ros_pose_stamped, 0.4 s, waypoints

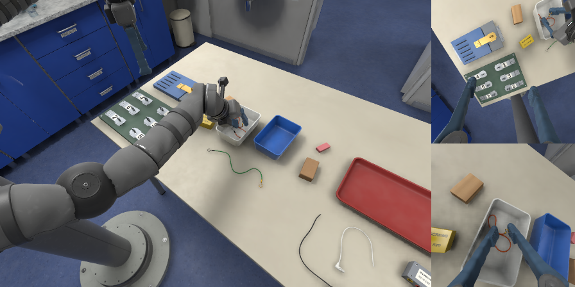R 765 104 36, 51 25 -82, 83 -40 39, 22. L 502 267 268, 0 0 -100, 0 -100 0, 124. Camera 572 -375 617, 11 58 -81, 95 -29 -8
right_pose: {position: {x: 0.7646, y: 0.1036, z: 0.0360}, orientation: {x: 0.783, y: 0.547, z: 0.292, w: 0.047}}
right_gripper: {position: 0.0220}
left_pose: {position: {x: 0.5024, y: 0.2669, z: 0.2683}, orientation: {x: 1.000, y: 0.000, z: 0.000, w: 0.000}}
left_gripper: {position: 0.1240}

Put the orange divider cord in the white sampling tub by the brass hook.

right_pose: {position: {x: 0.7544, y: 0.0984, z: 0.0905}, orientation: {x: 0.783, y: 0.546, z: 0.292, w: 0.047}}
